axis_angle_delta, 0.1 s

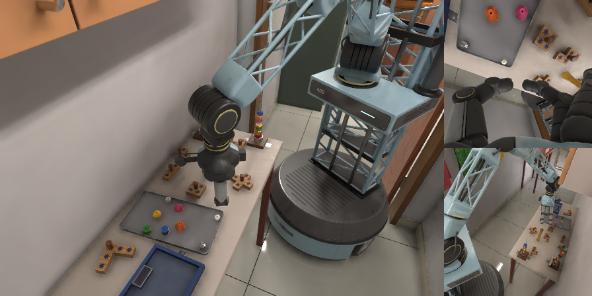R 744 112 789, -11 -10 -99, -50 -86 15, 16, tips 0 -21 158, 30 124 157, 0 18 160, -30 124 157. Base. Camera 1022 551 1357, -42 -65 -63, -84 55 -1

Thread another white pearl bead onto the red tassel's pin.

position: 1.4 0.8 -2.0; rotation: -0.05 -0.08 -1.00 10.5; gripper: 1.6; thumb: 0.0 0.0 0.0; index: 0.0 0.0 0.0; middle: 0.0 0.0 0.0; ring: 0.0 0.0 0.0
base: 0.0 0.0 0.0
